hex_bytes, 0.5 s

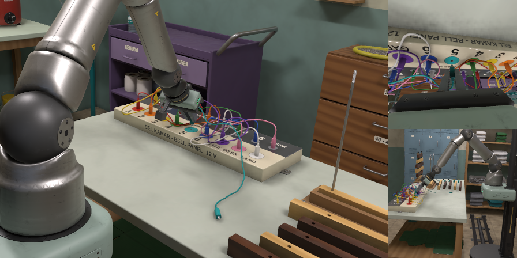R 20 488 1315, 32 75 59, -88 1 47, 11. Camera 573, 2 37 93, 100 -6 0

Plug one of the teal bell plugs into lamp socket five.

8C38028BB800800800FEE
